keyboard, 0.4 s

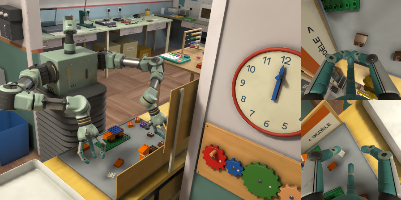R -183 790 1010, 33 88 -35, -90 40 17, 59, tips 0 -37 147, 33 19 147, -33 19 147. L 156 858 1324, 48 87 -12, -84 49 21, 3, tips 0 9 147, 8 -5 147, -8 -5 147. Base. Camera 1723, 4 44 90, 100 -8 0

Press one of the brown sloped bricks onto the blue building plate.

R> x1 L> a8 r1 s5 k4 q12 j8 z48 thumb 0 26 0 index 22 -12 0 middle -22 -12 0
